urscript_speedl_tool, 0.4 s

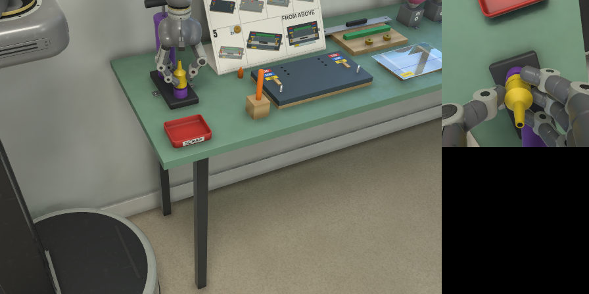R -90 698 1082, 0 100 0, -100 0 -6, 28, tips 0 -23 175, 30 14 176, 0 29 179, -30 15 176. Base. Camera 792, 2 67 74, 100 -3 0

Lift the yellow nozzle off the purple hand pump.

speedl(in_tool([-0.006, 0.003, -0.001, 0.00, 0.01, -2.00]), a=5)
rq_move(233)
set_thumb([0.000, -0.006, 0.003])
set_index([0.000, 0.004, 0.002])
set_middle([0.000, 0.000, 0.000])
set_ring([0.000, 0.003, 0.001])
set_base([0.000, 0.000, 0.000])
